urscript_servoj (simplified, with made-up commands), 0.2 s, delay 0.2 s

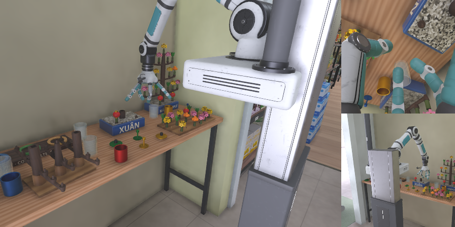R joints 11 50 99 1 32 20, 592 -103 160, 0 0 -100, 85 -52 0, 38, tips 0 -26 146, 113 -37 129, 16 22 146, -16 21 146, -112 -36 130. Torso joints 848. Base. Camera -182 727 500, 56 -75 -34, -79 -61 5
servoj([0.1951, 0.8641, 1.7198, 0.0088, 0.5584, 0.3464])
rq_move(194)
set_thumb([0.000, -0.026, 0.146])
set_index([0.113, -0.037, 0.129])
set_middle([0.016, 0.022, 0.146])
set_ring([-0.016, 0.021, 0.146])
set_little([-0.112, -0.036, 0.130])
set_torso([0.848])
set_base([0.000, 0.000, 0.0000])

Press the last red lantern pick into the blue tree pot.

servoj([0.4061, 0.8982, 1.7171, -0.0005, 0.5238, 0.4216])
rq_move(192)
set_thumb([0.000, -0.028, 0.147])
set_index([0.113, -0.036, 0.129])
set_middle([0.016, 0.022, 0.147])
set_ring([-0.016, 0.022, 0.147])
set_little([-0.113, -0.036, 0.129])
set_base([0.000, 0.000, -0.0001])
